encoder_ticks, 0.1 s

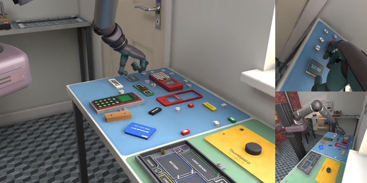R joints 30 75 48 90 62 -52 -71, 643 -19 19, 0 0 -100, 85 -52 -1, 27, tips 16 18 107, 16 76 107, 7 44 74, -10 41 66, -21 39 60. Torso joints 746. Base. Camera -260 -647 450, 76 51 -41, 56 -83 0
2387,2901,2596,3068,2758,1452,1242,27,16,18,107,16,76,107,7,44,74,-10,41,66,-21,39,60,746,0,0,2048

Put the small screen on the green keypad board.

2380,2921,2584,3055,2741,1458,1255,27,16,17,106,16,76,107,7,44,74,-10,41,66,-21,39,60,746,0,0,2048
